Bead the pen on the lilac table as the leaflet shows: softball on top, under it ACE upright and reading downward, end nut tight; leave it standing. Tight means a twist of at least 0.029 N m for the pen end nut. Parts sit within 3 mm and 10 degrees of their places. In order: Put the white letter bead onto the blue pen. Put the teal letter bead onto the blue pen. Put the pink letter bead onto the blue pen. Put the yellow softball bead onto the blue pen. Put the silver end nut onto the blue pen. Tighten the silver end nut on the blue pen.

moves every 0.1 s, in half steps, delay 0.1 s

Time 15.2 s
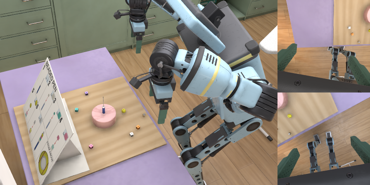C545 R509709531500600501481499598110e517673605 L524687416499600500481499598110e597655399

hold
R500494500e490512497 L500494500
R502480500e477526489 L502480500e505476505
R502464500e472522482 L502462500500500502500e509458509
R500452500500500502500e479510479 L502450500e508450511
R502446500e485502478 L502446500e504448513
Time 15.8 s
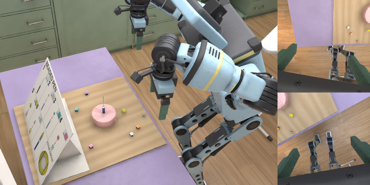C545 R509702531500600501481499598110e513676603 L525680416498600500481499598110e598650400

R502450500e492488483 L502450500e503450510
R500458500e501472492 L500456500e505452507
R498460500e507462497 L500460500e503452507
R498464500e508462499 L498464500e503454507
R498482500500500498500e508470503 L496482499500500498500e500460502
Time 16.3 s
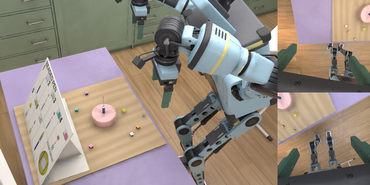C545 R509689531499600501481499598110e512671599 L525667416498600500481499598110e599636403

L496500499
R498504500
hold
hold
hold
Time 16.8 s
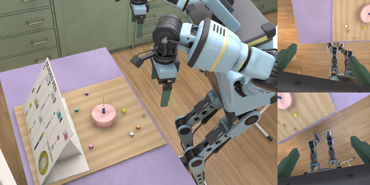C545 R509688531500600501481499598110e513668600 L524666416499600500481499598110e598631403

B501501502
B503506509
B507513522
L499502494 B512521535
B515527544
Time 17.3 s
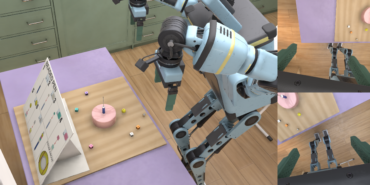C545 R508688523500600500477500597110e509668594 L528666409499600500477500597110e601631399

B516531548
B516531549
B515528546
B512523539
B509517528
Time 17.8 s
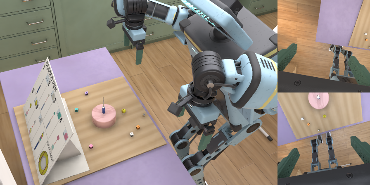C545 R505688484500600501460499592110e494667556 L546666376499600500460499592110e619631381

B504508514
hold
hold
hold
hold
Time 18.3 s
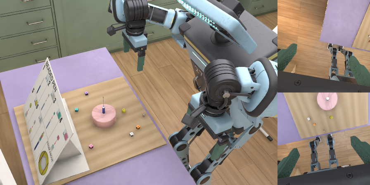C545 R505688478500600501457499590110e491667544 L550666371499600500457499590110e625631377

hold
hold
hold
L500498502
hold
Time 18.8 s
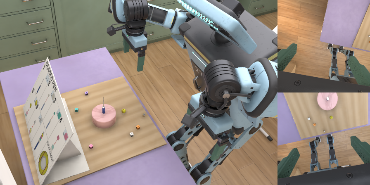C545 R505688478500600501457499590110e491667545 L550666371499600500457499590110e625631377

R500500498500500500460
R500508498500500500460e502494500
R501520494500500500460e503490508
R502540486500500500460e503490510
R501564478500500500460e505484507
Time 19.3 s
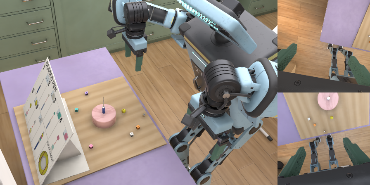C545 R506691476500600501457499590073e491667545 L550666371499600500457499590110e625631377

R500586472500500500470e500500500
R501596468e492528489
R503602466e487542478
R503606464498500500500e490548474
R503604464
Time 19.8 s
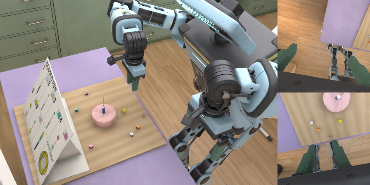C545 R506717468500600501457499590036e490670543 L550666370499600500456499590110e625632377

R503604466
R503608466
R501604464e499566465
R501598466
R502590470
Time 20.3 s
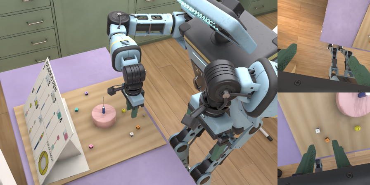C545 R507746458501600501456500590036e489686534 L550666371499600500456499590110e625631377

R501568478
R502544486
R501522492
hold
hold
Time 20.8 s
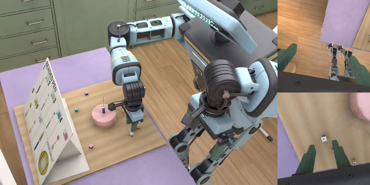C545 R507760454500600500456500590036e490696528 L550666371499600500457499590110e625631377

hold
hold
R502514500
R504530501498498500500
R506546501
R506554503500498502500
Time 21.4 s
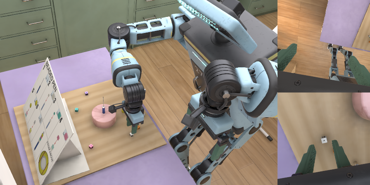C545 R508763454500600500456500590036e490698528 L550666371499600500456499590110e625631377

R504548503
R500534500
R498518500
R500506500
hold
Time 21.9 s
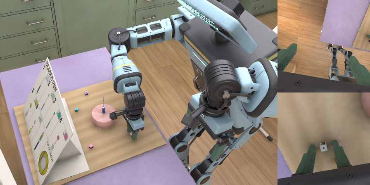C545 R508774454500600500455500589036e491703528 L550666371499600500456499590110e625631377

hold
R500500500500500500464
hold
hold
hold
hold
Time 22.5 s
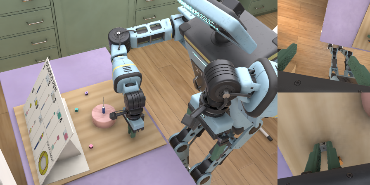C545 R508774454500600500455500589013e491703528 L550666371499600500457499590110e625631377

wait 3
R500486500
R495468503
R484442510
R473422518
R460410526500502498500
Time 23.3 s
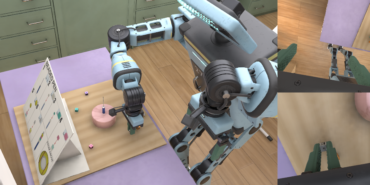C545 R507767455499600499455500589013e490700530 L550666370499600500456499590110e625631377

R451404533
R446402535
R446404535502500500500e498442540
R444404536e500444538
R442408538
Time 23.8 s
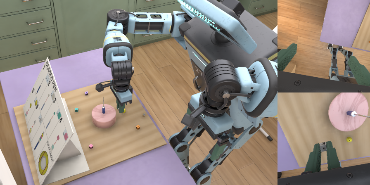C545 R495743463500600499456501590013e488685541 L550666371499600500457499590110e625631377

R437434543
R431456544500502500500
R444482536
R466494523
R484500510
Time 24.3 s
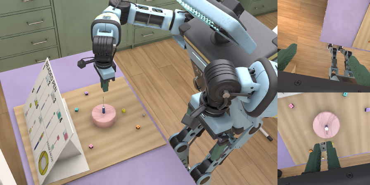C545 R477724475501600500457501590013e488679551 L550666371499600500457499590110e625631377

R496500501
hold
hold
R502512500
R504524501
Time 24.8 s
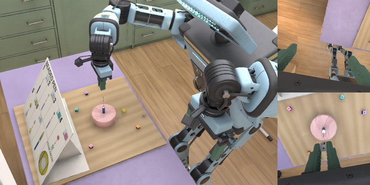C545 R475724476500600500457500590013e488679551 L550666371499600500456499590110e625631377

R506536501
R506542499
R504536499
R502526500500498502500
R500514500
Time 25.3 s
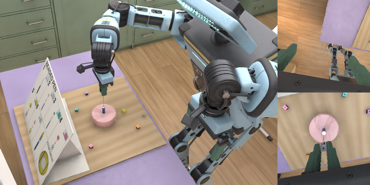C545 R477732476500600500457500590013e488683552 L550666371499600500457499590110e625631377

R500504500500500500500
hold
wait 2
R500502500
R500506500
R500508500
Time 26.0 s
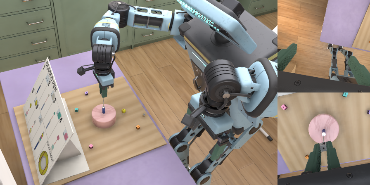C545 R477735476500600500456500590013e488684552 L550666371499600500457499590110e625631377

R498508500
R500508498
R500508498
hold
hold
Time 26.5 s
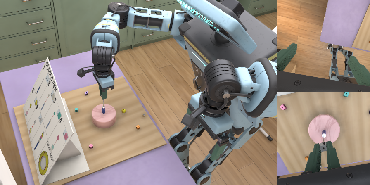C545 R477737476500600500456500590013e488685552 L550666371499600500457499590110e625631377

hold
R500508502
R500518502
R502530502
R502540500
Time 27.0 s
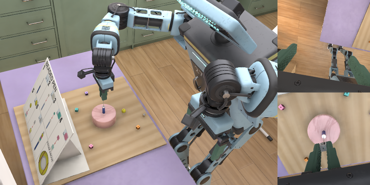C545 R477740476500600500456500590013e488686552 L550666371499600500456499590110e625631377

R502546500
R502544502
R500534502
R500522502e500502500
R500512500
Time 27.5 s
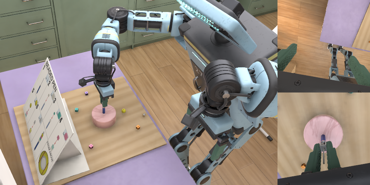C545 R477750477500600500456500590013e488692553 L550666371499600500457499590110e625631377

R500504500500500500523
hold
hold
R500500500
hold
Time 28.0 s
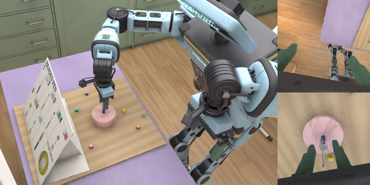C545 R477752477500600500456500590036e488692553 L550666371499600500457499590110e625631377

hold
R500488500
R500470500
R500442500
R494422497
R465432491500510498500
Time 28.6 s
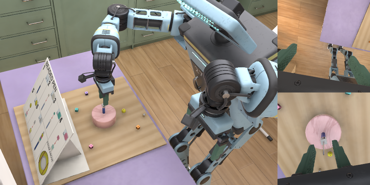C545 R477743477500600500456500590036e488689553 L550666371499600500457499590110e625631377

R434460484502520498500
R418508496502528500500
R417550514500532502500
R424572535500534500500
R432576549500532500500
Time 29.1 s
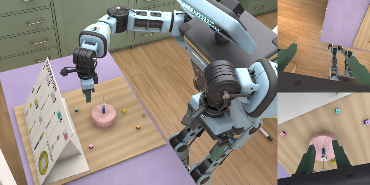C545 R458742477501600500478500598036e488687548 L550666370499600500456499590110e625631377

R436572547500528502500
R440562538500524502500
R456542524500518502500
R474526512500510502500
R487512506500504500500
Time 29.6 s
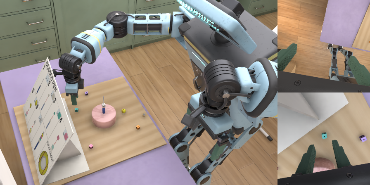C545 R443758487501600500500500600036e488695549 L550666371499600500456499590110e625631377

R495502503500502500500
hold
R500500500
hold
R502510500
R504520499500502500500
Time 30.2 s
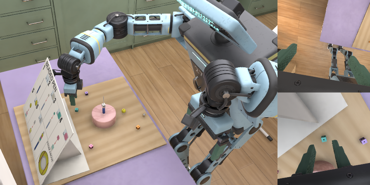C545 R442759487500600500502500600036e488696549 L550666371499600500456499590110e625631377

R506534499500504500500
R508546499500504500500
R506550499500504500500
R504544499
R502534500
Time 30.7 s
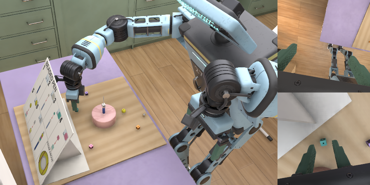C545 R444769487501600500505500600036e488701549 L550666371499600500457499590110e625631377

R500524500
hold
R500502500
hold
hold
R500500500500500500464
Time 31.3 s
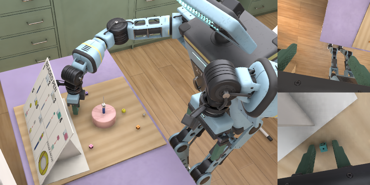C545 R444774487500600500505500600036e488704548 L550666371499600500456499590110e625631377

hold
hold
hold
hold
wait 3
R500488500
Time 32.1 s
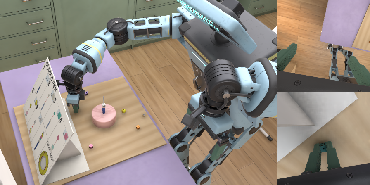C545 R444774487500600500505500600013e488704548 L550666371499600500456499590110e625631377

R502470498500498500500e497478506
R511442496500492500500
R521418495500486500500
R532400491500482500500
R540394488500476500500
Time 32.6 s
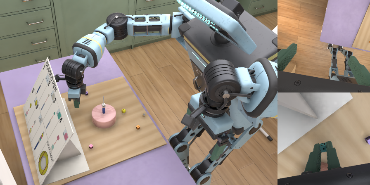C545 R446762486500600500499500600013e488697551 L550666370499600500456499590110e625631377

R542392488500474500500
R544394486500472498500
R555404482502470498500
R568416478500468500500
R578440475500472500500e504466499
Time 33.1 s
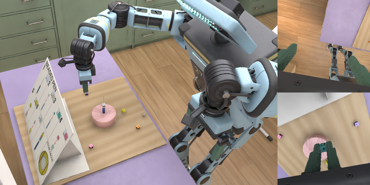C545 R457736483500600500477500597013e488684554 L550666371499600500457499590110e625631377

R578464475500478500500e503474492
R562486479500486498500
R539498485500492498500
R517502494
R504500499
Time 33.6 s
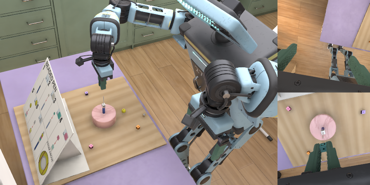C545 R476724477499600500457500590013e489679552 L550666371499600500457499590110e625631377

hold
R500500500
R500502500
R500512500
R498526500
R498538502500498500500
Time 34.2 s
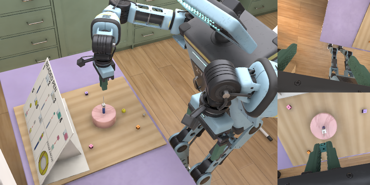C545 R477725476500600500457500590013e489679552 L550666371499600500456499590110e625631377

R498544502
R498538500
R500526500
R500514500
hold
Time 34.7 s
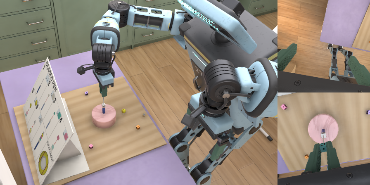C545 R477735477500600500456500590013e488684553 L550666371499600500457499590110e625631377

hold
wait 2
R500504500
R500508498500500498500
R500508498
R500506500
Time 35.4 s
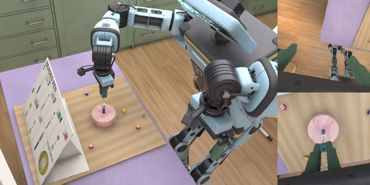C545 R477737477500600500456500590013e488685553 L550666371499600500456499590110e625631377

R500508500500502500500
hold
R500502500
hold
hold
R500510500
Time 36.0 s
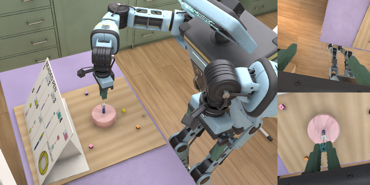C545 R477738476501600500457500590013e488686553 L550666371499600500457499590110e625631377

R500522500
R500536500
R500544500
R500538500500498502500
R500526500
